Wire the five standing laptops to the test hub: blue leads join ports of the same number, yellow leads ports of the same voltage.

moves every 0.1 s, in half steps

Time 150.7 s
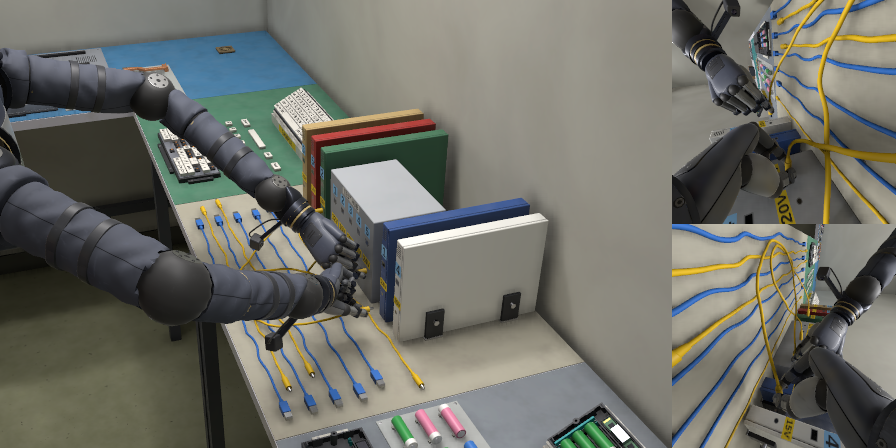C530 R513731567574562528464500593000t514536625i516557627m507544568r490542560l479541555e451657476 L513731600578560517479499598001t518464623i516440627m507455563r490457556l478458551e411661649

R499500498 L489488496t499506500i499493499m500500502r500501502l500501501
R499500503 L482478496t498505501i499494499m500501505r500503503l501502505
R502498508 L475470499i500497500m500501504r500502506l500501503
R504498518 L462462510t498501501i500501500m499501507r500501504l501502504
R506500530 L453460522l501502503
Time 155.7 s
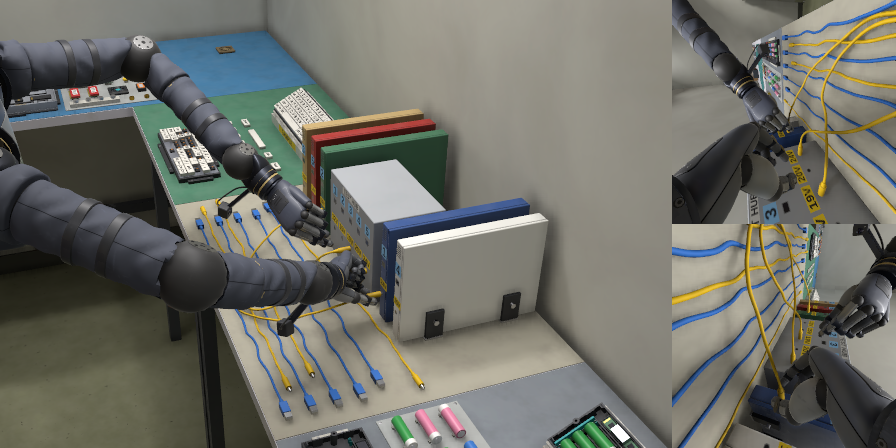C530 R517731579575560528465500594008t515531625i515563626m507543570r490540562l479539556e455660487 L497718610578560517479499598009t515470624i515436626m506457574r490460566l479461560e401649668

Rm500501504r500500502
R500500500r500500502l500500503
R501498502m500500501r500500502
Rm500500501r500500502
Rr500500502
R500498500
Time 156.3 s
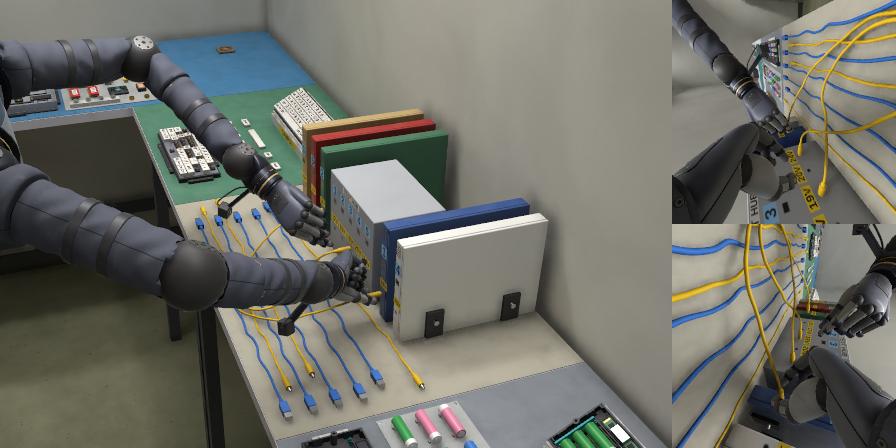C530 R518731580575560528465500594007t515531625i515563626m506543574r490540565l478539559e455660487 L497718610578560517479499598009t515470624i515436626m506457574r490460566l479461560e401649668

hold
hold
R502500499t500505500i501495500
R503500501t500506500i501494500
Ri501494500
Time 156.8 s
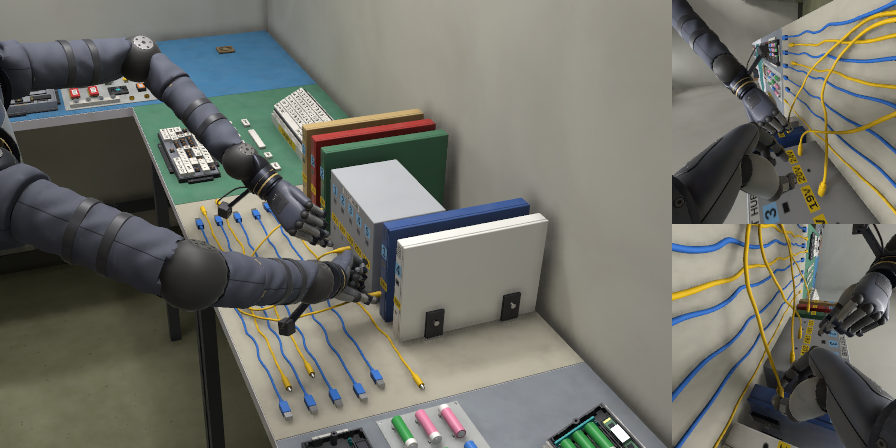C530 R518731580575560528465500594002t515534625i516559626m507543574r490540566l478539559e455659487 L497718610578560517479499598009t515470624i515436626m506457574r490460566l479461560e401649668

Rt500503500i501494500
Rt500506498i501493498
Rt501517494i502483493m500500497r500500498l501500498
R503500501t503527488i505475487r500500497
Rt503529487i505473486m500500497l501500497
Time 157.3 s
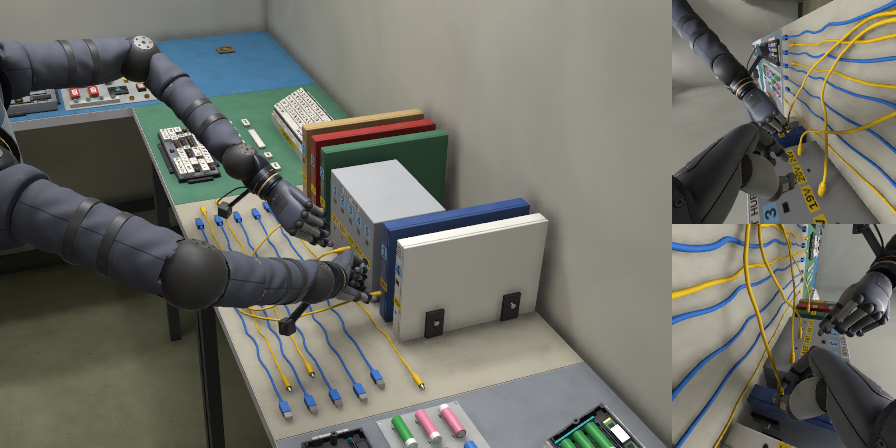C530 R518731580575560528465500594000t515536624i516556625m507544572r490540564l479539558e455659487 L497718610578560517479499598009t515470624i515436626m506457574r490460566l479461560e401649668

R502498499t503529487m500500497r500500497
R503498501m500500497r500500497l500500498
R507498501500494500500i505473486m500500497l500500498
R512498501500490500500m500500497r500500497l500501498
R516498501500490500500
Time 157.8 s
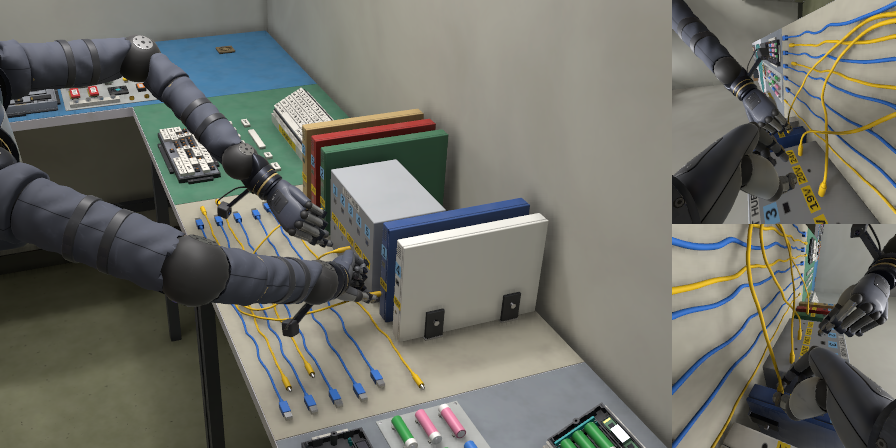C530 R518731580573561531461500592000t516537624i516556625m507544568r491540560l479540555e456658489 L497718610578560517479499598009t515470624i515436626m506457574r490460566l479461560e401649668

R521498505499492498500m500500497r500500497l500501498 L502502504
R523498506499494498500
R522498504500494500500m500500497r499501498l500501498
hold
hold
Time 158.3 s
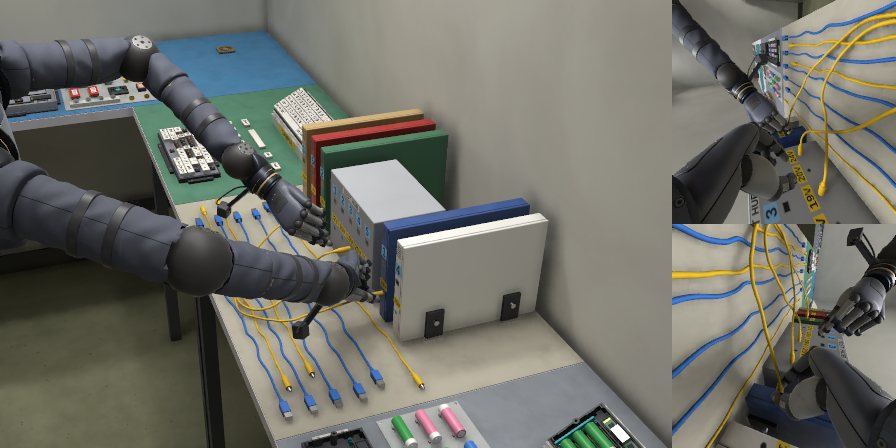C530 R520731580571561536455500589000t518538624i516556625m507544564r490541557l478541552e457657491 L497718610578560517479499598009t515470624i515436626m506457574r490460566l479461560e401649668

R513498503t500521492i504478491m500501499r500501499 Lt500499500i500502500
R505498502t500507498i501492498m500501500r501500500 L503502501
R503498501t500499500i500501500m500500501
R498498501t500498500i500502500r500499501
R495494498t500497500i500503500 L496496497
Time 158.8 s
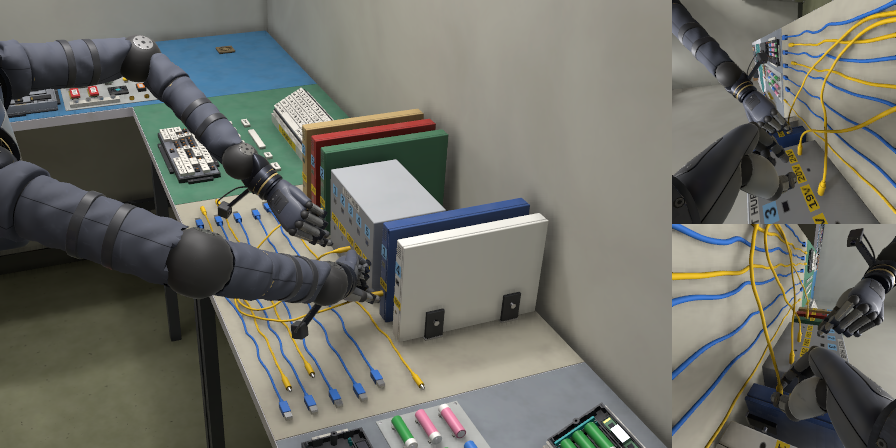C530 R520731580571561535456500590001t518535624i516558626m507544564r491541557l478541552e457657490 L497718610578560517479499598007t515469624i515438626m506457574r490460566l479461560e401649669

R491488496t500497500i500504500 L491488496
R482478491500502500500t498496500m500499503r500500502l501498503 L484478499500498500500
R473472487500508500500t498498500m500497504r500501505l501497503 L477472503500494500500
R466474481500516500500t498499500m500500507r500500505l500499505 L475472513500484500500e487472518
R464476478500524500500l500500504 L473476527498474501500e485474519
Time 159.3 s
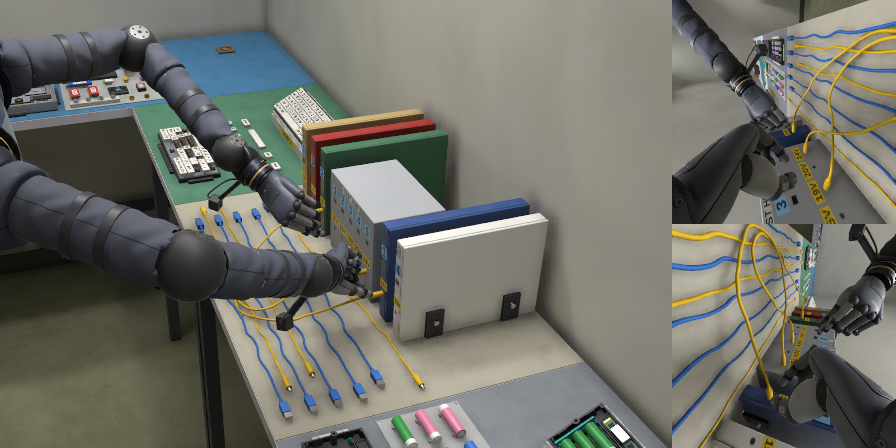C530 R514725577574560531461500592006t516531624i516562626m507542569r490541562l479539555e455654482 L493713611577560522473499596007t515469624i515438626m506457574r490460566l479461560e399644672

R462480474500530500500t499500500m499501504r500500502l500500502 L474478538500468500500
R462480472500534500500r500500502l500500502 L473480545500464500500
R466484472500536500500m500500502l500500502 L470488551500462500500
R475490472500536500500r500500502 L465492555500462500500
R485496474500536500500i499500499 L460498563500462500500
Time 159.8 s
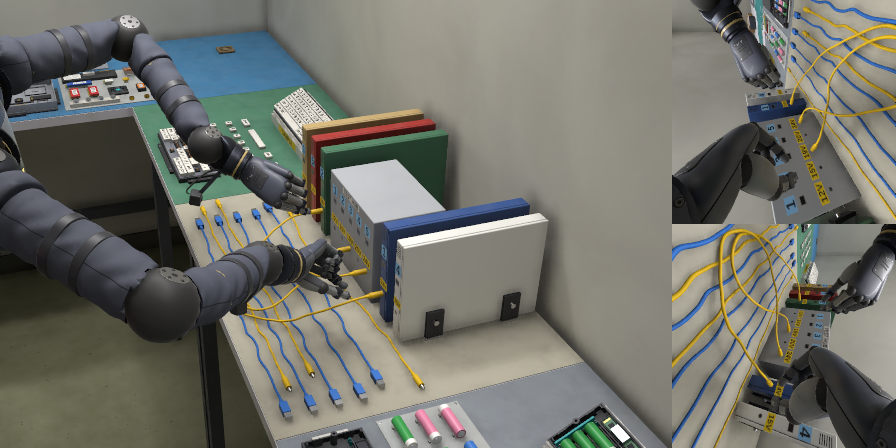C530 R505721568579561506492500600007t515531624i516563626m506543573r490540565l479539559e447661471 L484708625566560545443500582007t515469624i515438626m506457574r490460566l479461560e393641678

R491498473499536498500 L456504569500462500500e471506523
R491500473499536498500 L454506570500462500500e471500523
R491500473500536500500 L456504569500462500500
R491500473500536500500r500500501 L456504569501462502500
R493500472500536500500 L454504570501464502500
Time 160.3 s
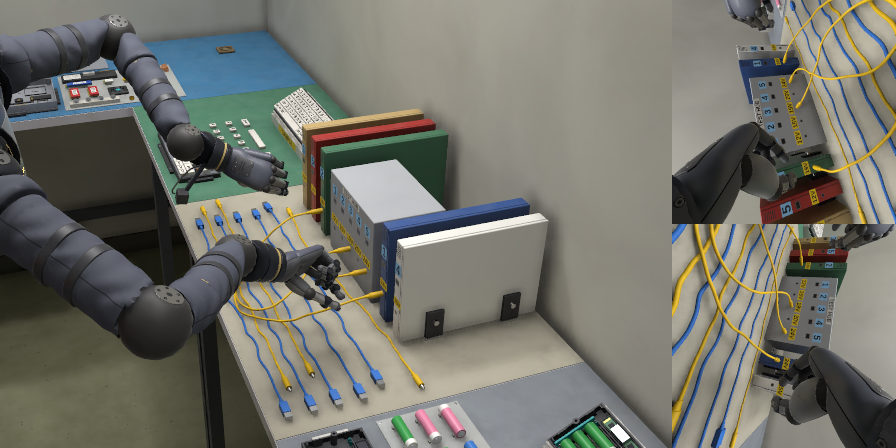C530 R503720560577560479526500596007t515531625i515562625m507543574r490540566l479539559e445667471 L471709645545561565418500557007t515469624i515438626m506457574r490460566l479461560e385643684

R493502472500534500500 L454506570500464500500e474508515
R494500474499536498500 L454504570500462500500e478500513
R494500474499536498500 L455504572503462501500
R494500474500536500500 L457504571503462501500
R495500471498536501500 L457506571500462500500
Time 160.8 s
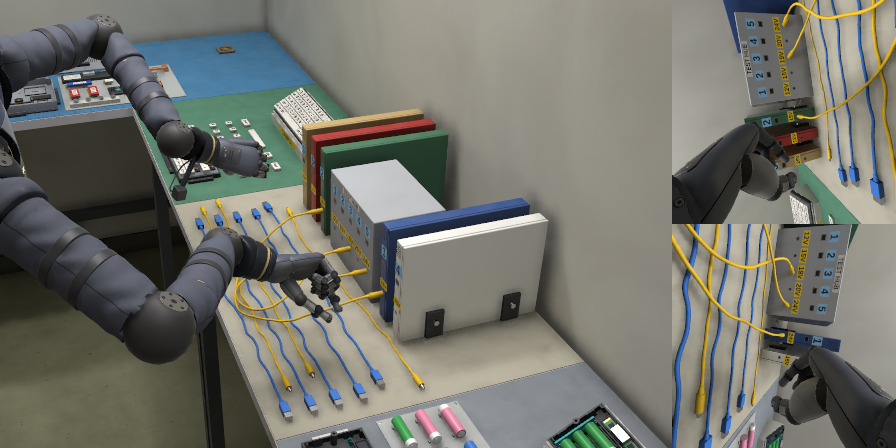C530 R501720551566560455557499582007t515531625i515562625m507543574r490540566l479539559e445672475 L457711665519560577403500525007t515469624i515438626m506457574r490460566l479461560e377644688

R493502472498536501500e507510523 L455506572500462500500e475502513
R494504474500534500500 L456508569500464500500e479498511
R496506475500534500500 L459512565500464500500
R494516474500532500500 L463528555501468502500
R490524480500528500500 L467542541501472502500
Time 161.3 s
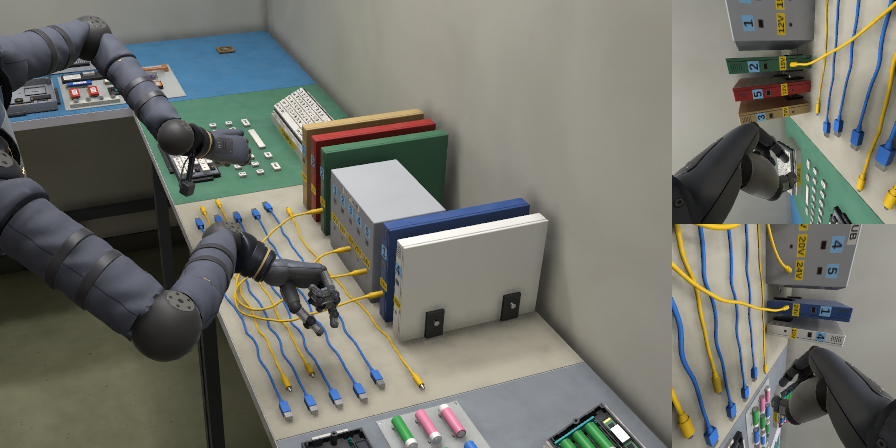C530 R498722543548561436580500560007t515531625i515562625m507543574r490540566l479539559e446676481 L444715683493561579400500491007t515469624i515438626m506457574r490460566l479461560e371646691

R489534483498524501500 L470558529500474500500
R488538486498522501500 L473566522500476500500
R487538487500520500500 L474566520500478500500e515536486
R487536488500518500500 L478560518500482500500e513530487
R493526490499514498500 L484546513500486500500e509522491
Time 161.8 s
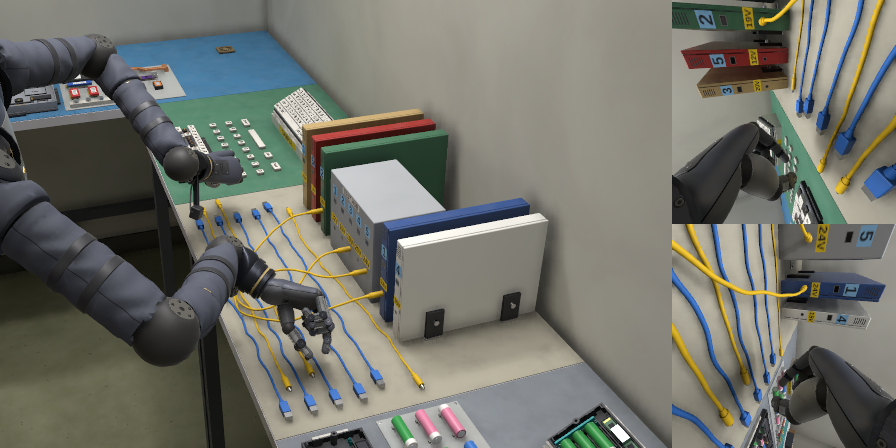C530 R494732539533561428591500542007t515531624i515562625m507543574r490540566l479539559e444682486 L436731689475561576405500469007t515469624i515438626m506457574r490460566l479461560e373656689

R495516494499508498500 L488528508500492500500
R496508497 L495512503500496500500
hold
hold
hold
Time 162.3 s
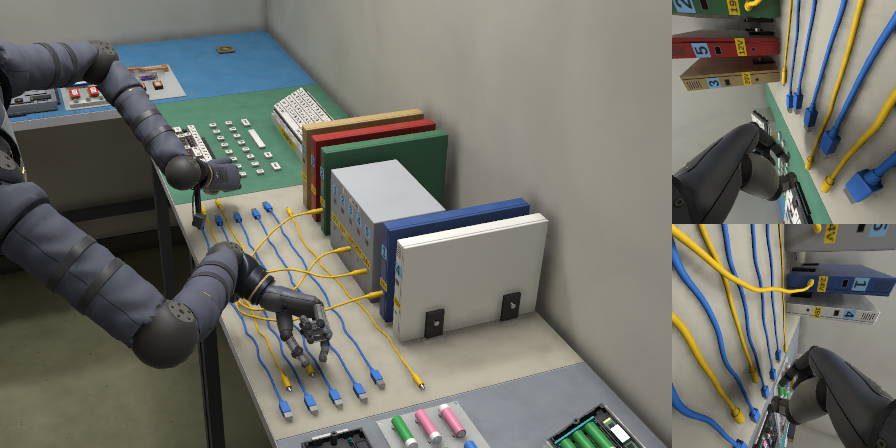C530 R494735538531560426592500539007t515531624i515562625m507543574r490540566l479539559e444684487 L435735690472561574406500465007t515469624i515438626m506457574r490460566l479461560e374658688

R502504499501502502500t500505500i501497501
R501510497
R502518495500502500500t500505500i501495500
R502522495500504500500t499505500i500493500
R503524496t499505500i500494500
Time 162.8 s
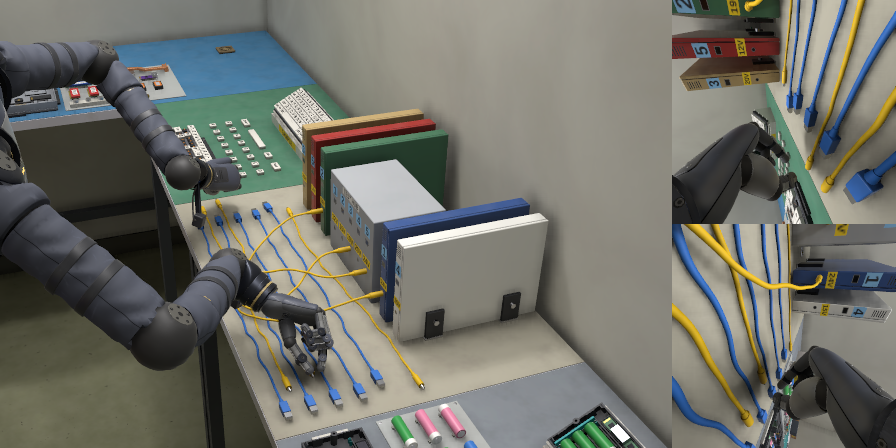C530 R494739537528561426593500536000t515538625i516556626m507543574r490540566l479539559e443685488 L435735690472561574406500465007t515469624i515438626m506457574r490460566l479461560e374658688

R503522496500502500500t500505500i501494500
R501522497
R500520500t501505498i501493498r500500499
R500514500t501510497i502488496m500500497r500500497l500500498
R500508500t501509497l501500497
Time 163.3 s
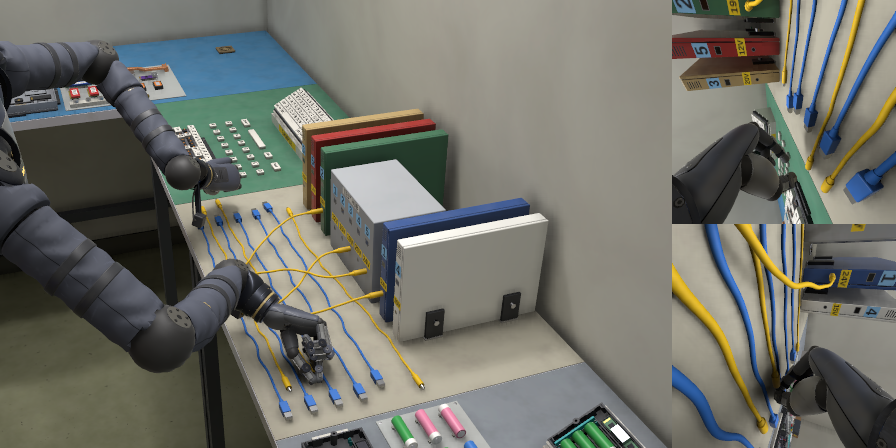C530 R494744536528560425594501535000t515541624i517551626m507543572r490540564l478539558e442687489 L435735690472561574406499465007t515469624i515438626m506457574r490460566l479461560e374658688

Rt500505499i500494498m500500497r500500497
Rt500504498i500495498m500500497r500500497l501500498
Ri500496498m500500497l500501498
Rr499501498
Ri501496499
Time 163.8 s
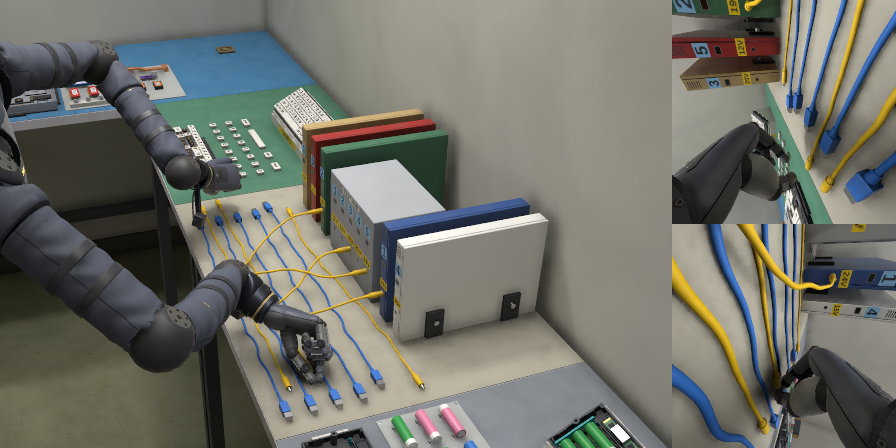C530 R494744537528560425593500535000t515541624i517552625m507544568r490541561l479540555e442688489 L435735691472561574406499465007t515469624i515438626m506457574r490460566l479461560e374658688

Rt500499499i500501500m500500501r500500501l500500501
R500502500t500490500i499510501m500500504r500500502l500499503
Rt500485500i498516500m500500506l500499504
Ri498520501r500500502l500499503
Ri498521499r500500502 L500500500
